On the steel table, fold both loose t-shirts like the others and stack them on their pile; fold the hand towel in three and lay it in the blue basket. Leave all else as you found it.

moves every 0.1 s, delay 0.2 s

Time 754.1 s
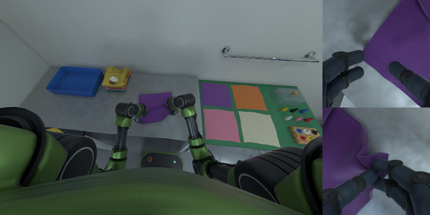C561 R514683338500600499574500433000t500494643i512505647m488500644e548657249 L462683328500600500570500572029t500524645i512477646m488477646e438655234 E505562

R479499502 L479499503 B499483500
R479500503 L479500504 B498484500
R480499503 L480500503 B498484500
R480498502 L480499502 B499484500
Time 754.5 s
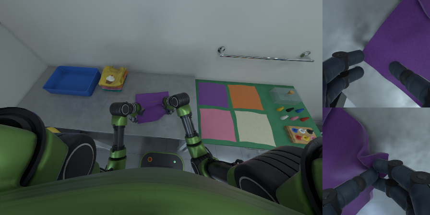C561 R506683340500600499574499433000t500494643i512505647m488500644e546656252 L454683329500600500570500572029t500524645i512477646m488477646e440655235 E505562

R481499502 L481499502 B499485501
R482500503 L482499503 B499486500
R482499503 L482499503 B499486500
R483499502 L483499502 B499486500
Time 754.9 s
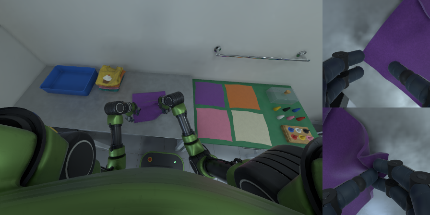C561 R500683341500600499574499433000t500494643i512505647m488500644e544656254 L448683330500600500570500572029t500524645i512477646m488477646e441655236 E505562

R484500501 L484500501 B499487500
R486499501 L486500501 B499489500
R487499501 L487500501 B499490500
R487499501 L488499502 B499491500
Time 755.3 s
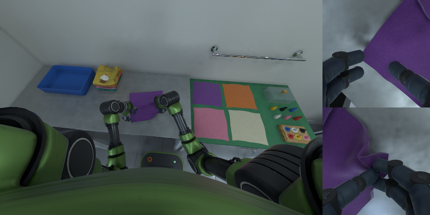C561 R494683342500600500574500433000t500494643i512505647m488500644e542655257 L442683331500600500570500572029t500524645i512477646m488477646e443656238 E505562

R489500501 L489499501 B499491500
R491500501 L491499501 B499493500
R493499501 L492499500 B500494500
R494499501 L494499500 B500495500
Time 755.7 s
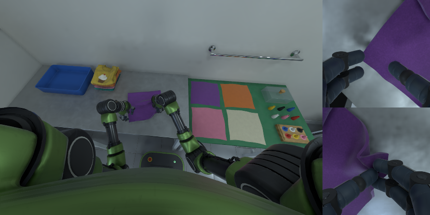C561 R491683343500600499574500433000t500494643i512505647m488500644e541655258 L439683332500600500570500572029t500524645i512477646m488477646e443656240 E505562

R495499501 L495500500 B500496500
R497500500 L497500500
R498499499 B500499500
hold
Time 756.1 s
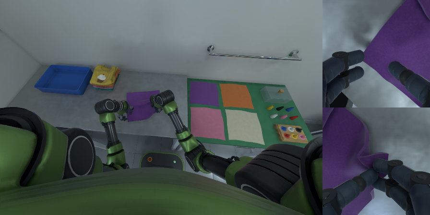C561 R489683343500600500574500433000t500494643i512505647m488500644e540655260 L436683332500600500570500572029t500524645i512477646m488477646e443656241 E505562

hold
hold
L501500499500499500500
L501500499500497500500
L502500499500494500500
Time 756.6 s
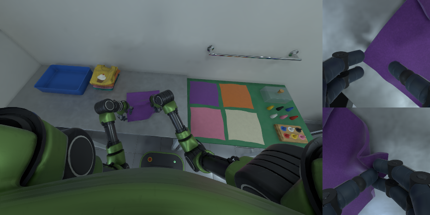C561 R488683343500600500574500433000t500494643i512505647m488500644e540655260 L436683333500600500570500572029t500524645i512477646m488477646e444656241 E505562

L502501500500492500500
L503502500500488500500
L503504500500485500500
L504505500500482500500
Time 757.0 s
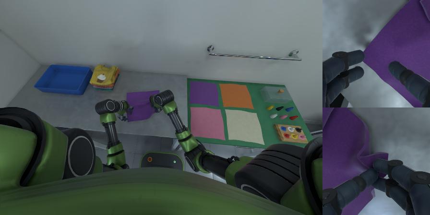C561 R488683343500600500574500433000t500494643i512505647m488500644e540655260 L437684333500600500563500578029t500524645i512477646m488477646e444656240 E505562

L504506500501480500500
L504506501501479501500
L503507500501479501500
L502507500500480500500
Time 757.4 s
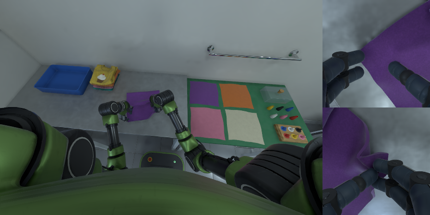C561 R488683343500600500574500433000t500494643i512505647m488500644e540655260 L438686333500600500544500590029t500524645i512477646m488477646e443655236 E505562

L502508500500481500500
L501509500500485500500
L501510499500489500500
L500510498501493500500
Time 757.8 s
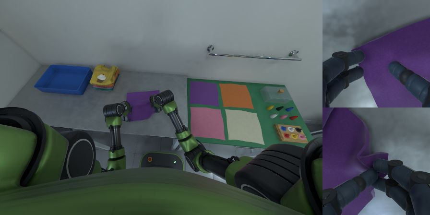C561 R488683343500600500574500433000t500494643i512505647m488500644e540655260 L438689334500600500522500597029t500524645i512477646m488477646e443655234 E505562

L501510498501495500500
L501509499500496501500
L500507500500497501500
L500505500500497500500
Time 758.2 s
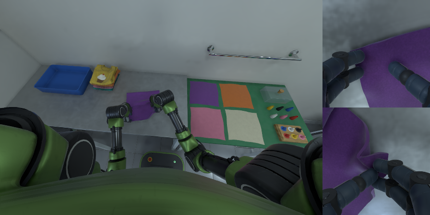C561 R488683343500600500574500433000t500494643i512505647m488500644e540655260 L438692333500600500515500599029t500524645i512477646m488477646e442655232 E505562

L500503499
hold
hold
L500502499t500497501i500503501m500503501
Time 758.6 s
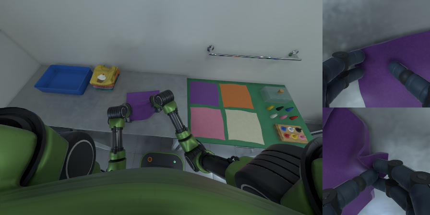C561 R488683343500600500574500433000t500494643i512505647m488500644e540655260 L438693334500600500512500599029t500524645i512478646m488478646e442655232 E505562

Lt500496500m500504500
Lt500495500i500504500m500504500
Lt500495500i500505500m500505500
Lt500495500i500505500
Lt500495500i500504500m500504500
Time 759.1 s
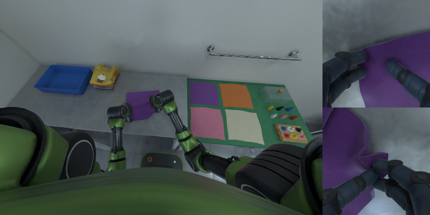C561 R488683343500600500574500433000t500494643i512505647m488500644e540655260 L438693334500600500512500599021t500520645i512481646m488481646e442655232 E505562

Lt500495500i500504500m500504500
Lt500495500i500504500m500504500
Lt500496500i500504500m500504500
Lt500496500i500504500m500504500
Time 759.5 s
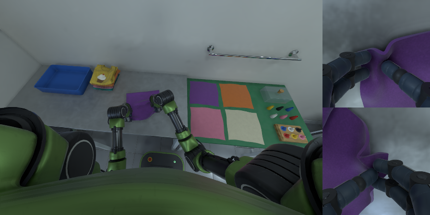C561 R488683343500600500574500433000t500494643i512505647m488500644e540655260 L438693334500600500512500599010t500514645i512486646m488486646e442655232 E505562

Lt500496500i500504500
Lt500496500i500504500m500504500
Lt500495500i500504500
Lt500495500i500504500m500504500
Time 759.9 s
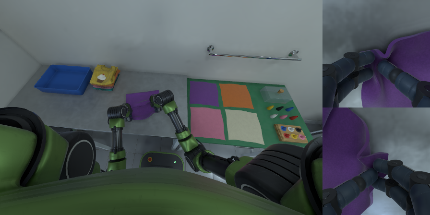C561 R488683343500600500574500433000t500494643i512505647m488500644e540655260 L438693334500600500512500599003t500510645i512490646m488490646e442655232 E505562

Lt500500499i500505500m500505500
Lt500500499
Li500506499m500506499
Li500506500m500506500
Li500506500m500506500
Lt500495498i500504498m500504498
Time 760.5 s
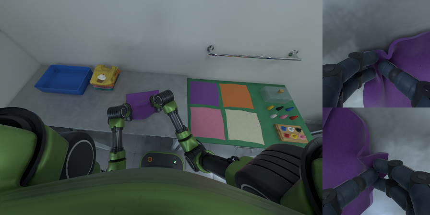C561 R488683343500600500574500433000t500494643i512505647m488500644e540655260 L438693334500600500512500599000t500511646i512494647m488494647e442655232 E505562

Lt500487495i500508496m500508496
Lt500481491i500512493m500513493
Lt500481491i500513493
hold
hold
hold
L501503500
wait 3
L500502500i500513494
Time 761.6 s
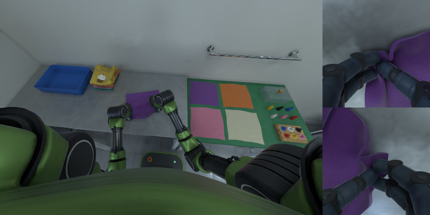C561 R488683343500600500574500433000t500494643i512505647m488500644e540655260 L438693334500600500512500599000t500510645i512496646m488495647e442655232 E505562

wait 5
L500501499
R501499500 L500499500
R502499501 L499495501500501500500
R504498502 L498491503500502500500
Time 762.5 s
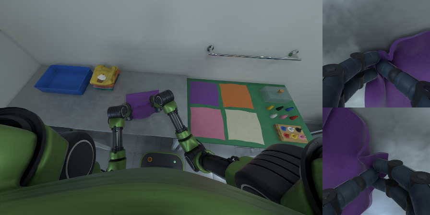C561 R488683343500600500574500433000t500494643i512505647m488500644e540655260 L438693334500600500512500599000t500510645i512496646m488495647e442655232 E505562

R505497503 L498485504
R505495505500501500500 L497481506500503500500
R505492507 L497477508500503500500
R505490510 L496475511500504500500
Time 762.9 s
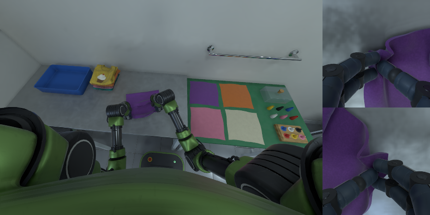C561 R490682344500600500574500433000t500494643i512505647m488500644e540654261 L438689335500600500514500599000t500510645i512496646m488495647e442655235 E505562

R504488513501501500500t500511495 L496475513500504500500
R502487516 L496476515500504500500
R500483519 L496477518500504500500
R498479522 L496477520500504500500
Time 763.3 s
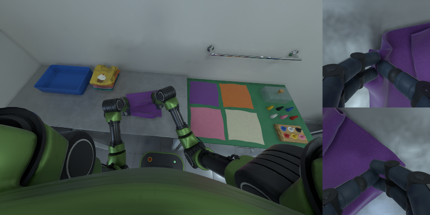C561 R491679348500600500573500432000t500495643i512501645m488500645e539654263 L436682339500600500518500598000t500510645i512496647m488495647e442656240 E505562

R496476525 L496479521500504500500
R495474527t500510495 L497480521500504500500
R495474527 L498482520500504500500
R496474527t500508496i500493496m500494497 L499483518
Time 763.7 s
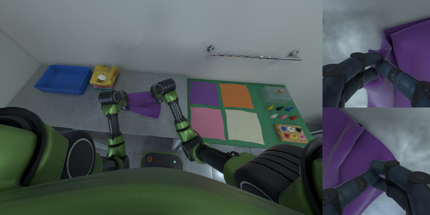C561 R490671357500600500573500432000t500495643i512501645m488500645e536650273 L435674347500600500524500597000t500510645i512496647m488495647e441657254 E505562

R496475525t500502500i500498499m500499500 L499485516500503500500
R496476524t500497501i500502500m500503501 L500486514
R496479522m500502501 L500489511500502500500
R496482519 L500490509
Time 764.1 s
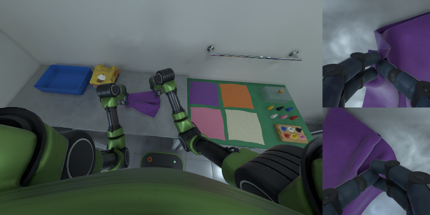C561 R488663366500600500573500432000t500494644i512502646m488502645e532645283 L435669353500600500527500596000t500510645i512496647m488495647e439657262 E505562

R497485515i500499500 L501492507501501500500
R498487512 L501494505
R499491508t500501501m500499500 L501496502500501500500
R500494505 L501497501
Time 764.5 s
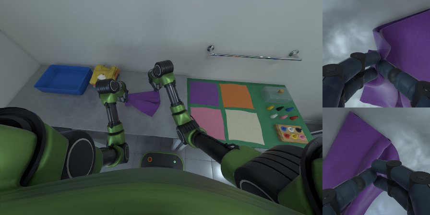C561 R487657372500600500573500432000t500492644i512502646m488502646e530641289 L435666356500600500528500596000t500510645i512496647m488495647e439656266 E505562

R500497502t500501500
hold
Rt500501500
Rt500501500
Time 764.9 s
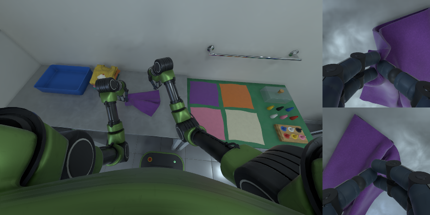C561 R487656374500600500573500432000t500493644i512503646m488502646e529640291 L435665357500600500529500596000t500510645i512496647m488495647e439656267 E505562

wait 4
R502499499
L501499499
hold
hold
R501500497 L501500498
R502501495t500496500i500504500m500505500 L501501496500501501500
R504503491t500488501i500514501m500514501 L502504493500502501500
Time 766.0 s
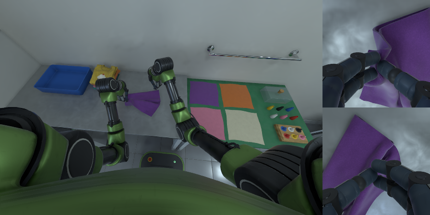C561 R487656374500600500573500432000t500493645i512503646m488502646e529640291 L435665357500600500529500596000t500510645i512496647m488495647e439656267 E505562

R507505487500501500500t500483501i500515500m500515500 L502506490501503500500
R509507482i500517501m500517501 L503510486501504500500
R510509477i500511500m500511500 L503512482500505500500
R511512474500501500500 L504515480500506500500
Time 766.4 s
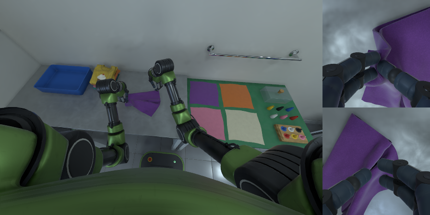C561 R488657372500600500573500432013t500482645i512513646m488513646e530641289 L435667355500600500531500595000t500510645i512496647m488495647e439656265 E505562

R511513472i500503500m500503500 L504517479500507500500
R511515471500502500500 L503518478500507500500
R510515471 L504518478500508500500
R508516471499502500500 L503519478500508500500
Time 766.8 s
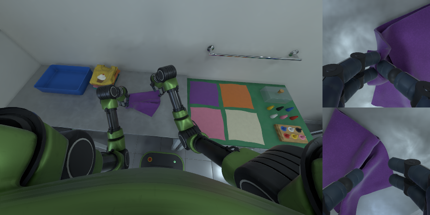C561 R492661363500600501572500431031t500475646i512523647m488523647e534647279 L436673348500600500538500593000t500509645i512496647m488495647e440657255 E505562

R507516472 L504520478500509500500
R506517472500502500500 L503520478500509500500
R506518472500502500500 L504520479500509500500
R505518474 L503519480500509500500
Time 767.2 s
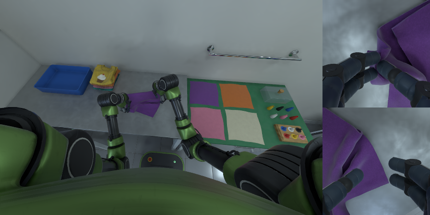C561 R494666354500600500571500429031t500475646i512524647m488524647e537651272 L437679342500600500546500589000t500509645i512496647m488496647e441657248 E505562

R504517476500502500500 L503518481500509500500
R503514480 L503515484500507500500
R502512484 L502512487500506500500
R501508489 L502508491500504500500
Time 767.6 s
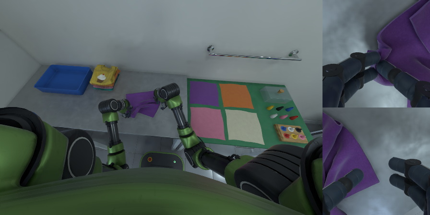C561 R495673345500600500569500428031t500475646i512524647m488524647e541655261 L438686335500600500556500583000t500509645i512496647m488496647e443656238 E505562

R501506492 L501506494
L501503496500501500500
hold
hold
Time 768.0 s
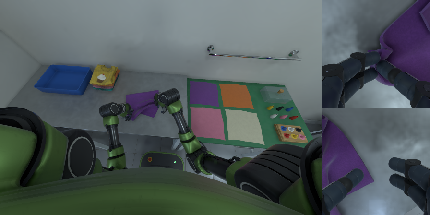C561 R496676341500600500569500427031t500475646i512524647m488524647e542655257 L438689332500600500560500580000t500509645i512496647m488496647e444655236 E505562

hold
R498501498500501500500 L500499500500504500500
R495502498 L500499500500509500500
R491504497 L500499499500515500500
R489505498500501500500 L500500499500518500500
